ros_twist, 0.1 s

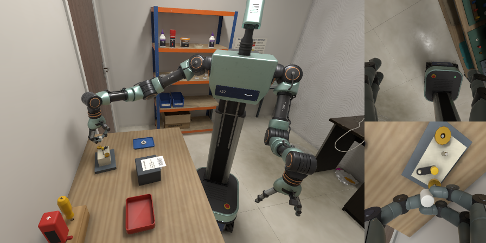R 463 -660 120, 0 0 -100, 96 -29 0, 0, tips 0 -10 128, 12 13 132, -12 -1 127. L 551 229 84, 0 0 -100, 0 -100 0, 126, tips 0 75 145, 12 -74 147, -12 -74 147. Base. Camera 1087 -51 724, -83 -21 -52, -28 96 5

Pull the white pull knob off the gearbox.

right_twist: {linear: {x: -0.137, y: -0.105, z: -0.097}, angular: {x: 0.00, y: 0.00, z: 0.00}}
right_gripper: {position: 0.000}
right_thumb: {thumb_x: 0.000, thumb_y: 0.000, thumb_z: 0.000}
right_index: {index_x: 0.000, index_y: 0.000, index_z: 0.000}
right_middle: {middle_x: 0.000, middle_y: 0.000, middle_z: 0.000}
left_twist: {linear: {x: 0.000, y: 0.000, z: 0.000}, angular: {x: 0.00, y: 0.00, z: 0.00}}
left_gripper: {position: 0.126}
left_thumb: {thumb_x: 0.000, thumb_y: 0.000, thumb_z: 0.000}
left_index: {index_x: 0.000, index_y: 0.000, index_z: 0.000}
left_middle: {middle_x: 0.000, middle_y: 0.000, middle_z: 0.000}
cmd_vel: {linear: {x: 0.000, y: 0.000}, angular: {z: 0.00}}
